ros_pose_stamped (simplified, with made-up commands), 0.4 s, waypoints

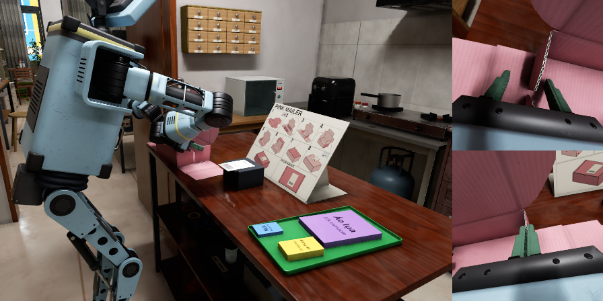R 432 -79 71, 90 -4 -44, -5 -100 -2, 2. L 431 172 26, 54 -3 -84, -5 -100 1, 65. Base. Camera -235 -1184 481, 56 77 -31, 81 -58 2
right_pose: {position: {x: 0.4318, y: -0.0787, z: 0.0708}, orientation: {x: 0.848, y: -0.026, z: 0.529, w: 0.006}}
right_gripper: {position: 0.0021}
left_pose: {position: {x: 0.4312, y: 0.1720, z: 0.0258}, orientation: {x: 0.960, y: -0.024, z: 0.280, w: 0.011}}
left_gripper: {position: 0.0651}
base: {forward: 0.0000, left: 0.0000, turn_left: 0.000}

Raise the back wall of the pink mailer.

right_pose: {position: {x: 0.4330, y: -0.0788, z: 0.0613}, orientation: {x: 0.851, y: -0.025, z: 0.525, w: 0.006}}
right_gripper: {position: 0.0000}
left_pose: {position: {x: 0.4302, y: 0.1646, z: 0.0219}, orientation: {x: 0.959, y: -0.024, z: 0.284, w: 0.009}}
left_gripper: {position: 0.0111}
base: {forward: 0.0001, left: 0.0000, turn_left: 0.000}
